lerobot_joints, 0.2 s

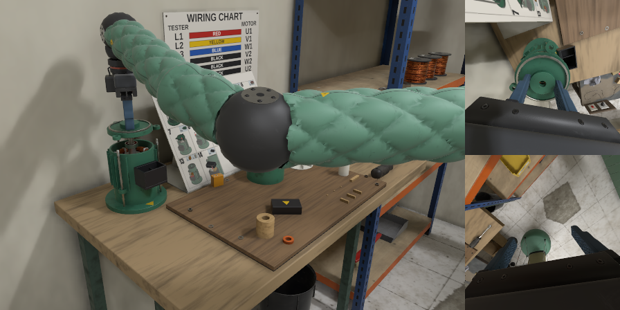R joints 86 53 -61 112 -82 115 -120, 686 -276 1133, 0 0 -100, 0 -100 0, 110. L joints 77 84 -64 70 84 -102 -106, 630 943 1017, -1 0 -100, -100 2 1, 47. Torso joints 586. Base. Camera -301 958 1296, 89 -27 -38, -29 -96 0
{"right_j1.pos": 86.2, "right_j2.pos": 52.9, "right_j3.pos": -60.8, "right_j4.pos": 112.2, "right_j5.pos": -82.1, "right_j6.pos": 114.8, "right_j7.pos": -119.5, "right_grip.pos": 100, "left_j1.pos": 76.8, "left_j2.pos": 84.2, "left_j3.pos": -63.5, "left_j4.pos": 70.2, "left_j5.pos": 83.8, "left_j6.pos": -101.9, "left_j7.pos": -106.4, "left_grip.pos": 43, "t1.pos": 586.0, "forward.pos": 0.0, "left.pos": 0.0, "turn_left.pos": 0.0}

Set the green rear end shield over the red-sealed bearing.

{"right_j1.pos": 86.1, "right_j2.pos": 52.9, "right_j3.pos": -60.8, "right_j4.pos": 112.2, "right_j5.pos": -82.1, "right_j6.pos": 114.8, "right_j7.pos": -119.5, "right_grip.pos": 100, "left_j1.pos": 75.0, "left_j2.pos": 84.6, "left_j3.pos": -64.0, "left_j4.pos": 70.6, "left_j5.pos": 84.6, "left_j6.pos": -99.7, "left_j7.pos": -106.2, "left_grip.pos": 34, "t1.pos": 586.1, "forward.pos": 0.0, "left.pos": 0.0, "turn_left.pos": 0.0}
